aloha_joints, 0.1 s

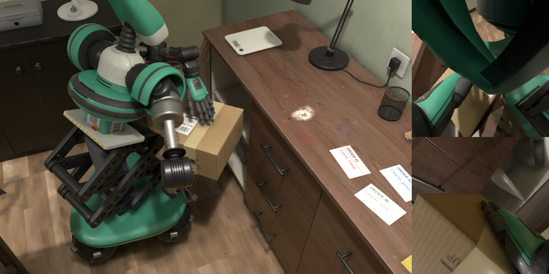R joints -41 53 -24 110 46 96 153, 228 -318 652, 48 -3 87, 87 6 -48, 30, tips 54 104 74, 27 144 96, 4 155 100, -17 146 96, -40 125 83. L joints 91 -12 -71 106 76 -93 16, 264 -202 751, -16 26 -95, 15 96 23, 30, tips 56 -104 74, 27 -144 97, 4 -153 103, -18 -147 95, -40 -123 85. Torso joints 42. Camera -499 -1064 1764, 49 50 -71, 69 -72 -3
[1.592, -0.207, -1.236, 1.846, 1.322, -1.627, 0.278, 0.31, 0.056, -0.104, 0.074, 0.027, -0.144, 0.097, 0.004, -0.153, 0.103, -0.018, -0.147, 0.095, -0.040, -0.123, 0.085, -0.710, 0.924, -0.411, 1.918, 0.804, 1.673, 2.676, 0.32, 0.054, 0.104, 0.074, 0.027, 0.144, 0.096, 0.004, 0.155, 0.100, -0.017, 0.146, 0.096, -0.040, 0.125, 0.083, 0.042]

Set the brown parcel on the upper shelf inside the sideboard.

[1.597, -0.219, -1.249, 1.820, 1.336, -1.647, 0.272, 0.15, 0.056, -0.104, 0.075, 0.027, -0.144, 0.097, 0.006, -0.145, 0.110, -0.018, -0.147, 0.095, -0.040, -0.123, 0.085, -0.711, 0.927, -0.408, 1.928, 0.806, 1.672, 2.675, 0.34, 0.056, 0.103, 0.074, 0.027, 0.143, 0.097, 0.004, 0.158, 0.095, -0.018, 0.142, 0.101, -0.040, 0.123, 0.085, 0.042]
